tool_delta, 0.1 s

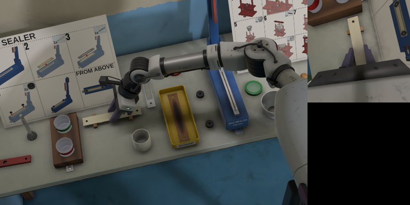R -280 1363 974, -52 85 -10, -18 0 98, 31. Camera 1384, -8 80 59, 99 10 0

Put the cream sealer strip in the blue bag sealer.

R503500495500500500469
